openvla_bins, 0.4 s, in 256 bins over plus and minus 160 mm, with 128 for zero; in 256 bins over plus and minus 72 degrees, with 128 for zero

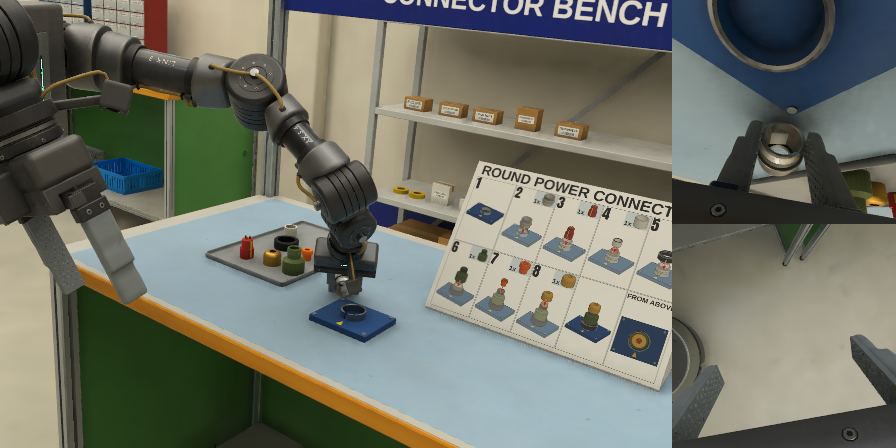R -203 48 584, 35 88 31, 68 -1 -74, 110. L 16 118 1306, -3 60 80, -99 -10 5, 36. Base. Camera 551, 8 -95 -32

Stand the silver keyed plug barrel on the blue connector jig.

128 128 128 128 128 128 255 128 125 127 127 128 128 64 128 128 128
